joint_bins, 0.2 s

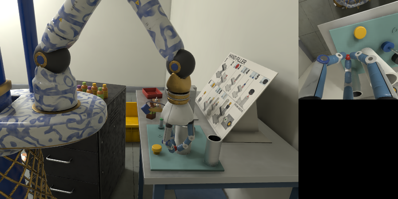R joints 26 32 -4 111 9 37 -81, 448 -202 861, 4 5 -100, 71 70 6, 11, tips 0 -15 146, 11 6 145, -11 6 145. Torso joints 518. Base. Camera 295 -801 1234, 11 93 -35, 99 -9 5

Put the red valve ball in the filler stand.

115 108 123 123 118 154 145 0 128 128 128 128 128 128 128 128 128 128 128 128 128
